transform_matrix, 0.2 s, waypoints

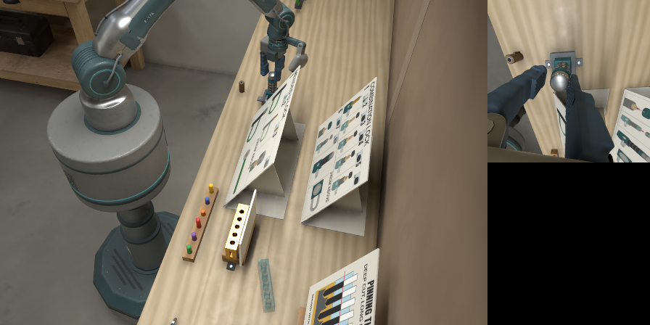R 614 -103 126, 0 0 -100, 29 -96 0, 38. Base. Camera -266 -1049 1200, 39 51 -77, 78 -62 -1
matrix: 0.956 0.293 -0.003 0.614 0.293 -0.956 -0.003 -0.103 -0.004 0.002 -1.000 0.126; gripper: 0.038
base: 0.000 0.000 0.000

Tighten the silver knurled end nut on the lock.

matrix: 0.822 0.569 -0.003 0.620 0.569 -0.822 -0.003 -0.103 -0.004 0.001 -1.000 0.127
